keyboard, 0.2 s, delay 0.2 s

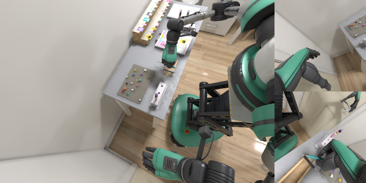R 134 640 439, -4 100 4, -15 3 -99, 0, tips 15 36 124, 16 56 125, 7 45 63, -10 42 56, -22 41 51. L 42 521 -38, 0 100 0, 98 0 -22, 96, tips 15 12 123, 21 -106 124, 4 -106 125, -13 -107 122, -28 -104 102. Base. Camera 1537, -9 92 39, 100 10 0

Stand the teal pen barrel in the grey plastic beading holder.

R> a5 r5 s14 k2 q4 j6
